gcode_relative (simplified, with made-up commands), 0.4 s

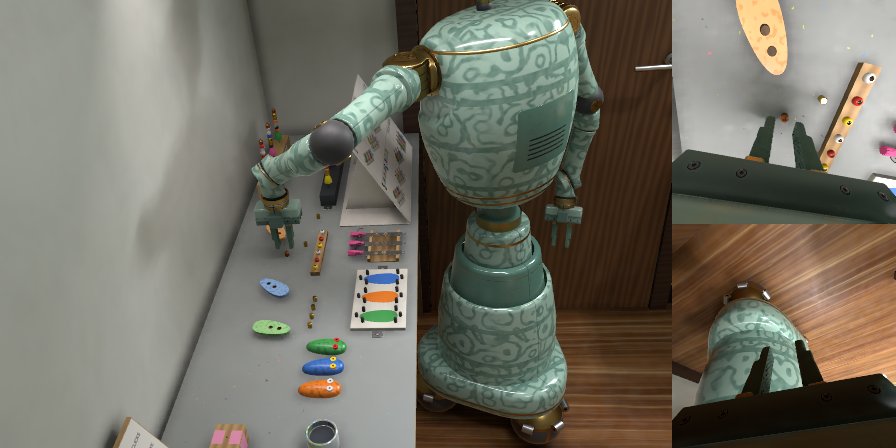R 52 -325 470, -23 30 -93, -80 -60 1, 30. L 170 578 841, -1 0 -100, -61 -79 1, 25. Base. Camera -1175 1123 1866, 73 -38 -56, -53 -84 -11

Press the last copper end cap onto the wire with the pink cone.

T2 G91 G1 X0.5 Y-0.3 Z-23.1
